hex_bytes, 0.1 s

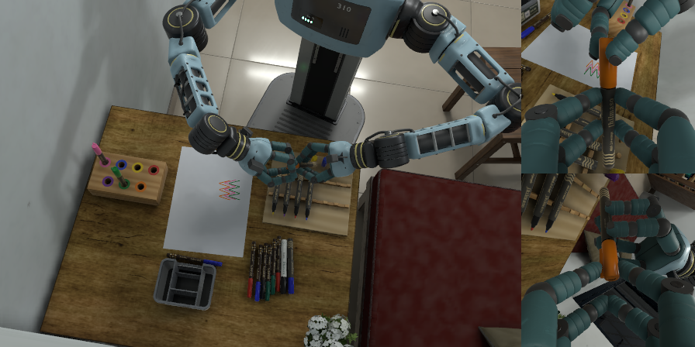R 113 1018 421, 83 54 -15, 54 -71 46, 10, tips 18 -12 129, 19 14 131, -19 4 127, -19 -5 127. L 152 1069 459, -81 59 8, -15 -32 93, 6, tips 19 11 130, 19 -11 130, -19 -11 130, -19 12 130. Base. Camera 1235, 4 93 38, 100 -4 0

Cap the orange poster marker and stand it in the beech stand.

8277FB83A800800800FF5800800800800800800800800800800800800800800800800800800FFF800800800800800800800800800800800800800800800
